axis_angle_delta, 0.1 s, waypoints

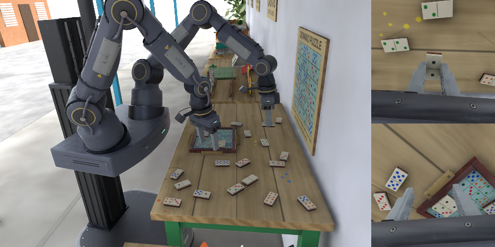R 399 -22 58, 8 14 -99, -84 54 1, 61. L 581 190 63, 9 1 -100, -14 99 0, 22. Base. Camera 660 -826 518, -36 84 -41, 93 36 -8

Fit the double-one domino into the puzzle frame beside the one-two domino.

right position: -0.4 -5.0 -0.1; rotation: -0.07 0.07 -0.99 27.8
left position: -4.7 -3.5 0.0; rotation: -0.03 0.38 -0.93 1.4; gripper: 0.0
base: 0.0 0.0 0.0
